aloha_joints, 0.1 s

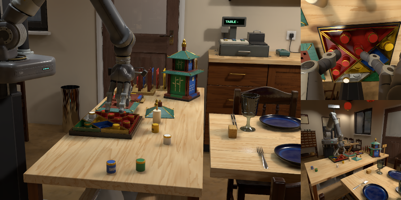R joints -37 32 -9 117 0 37 82, 476 237 101, 0 1 -100, 33 -94 -1, 45, tips 0 -35 175, 30 117 164, 0 33 178, -30 112 167. Torso joints 817. Base. Camera 1417 -949 515, -54 80 -25, 83 56 2
[-0.641, 0.557, -0.151, 2.037, 0.007, 0.640, 1.436, 0.30, 0.000, -0.035, 0.175, 0.030, 0.117, 0.164, 0.000, 0.033, 0.178, -0.030, 0.112, 0.167, 0.817, 0.000, 0.000, 0.000]

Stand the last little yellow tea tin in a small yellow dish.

[-0.634, 0.641, -0.186, 1.879, -0.001, 0.736, 1.527, 0.30, 0.000, -0.036, 0.175, 0.030, 0.123, 0.158, 0.000, 0.034, 0.178, -0.030, 0.123, 0.158, 0.817, 0.000, 0.000, 0.000]
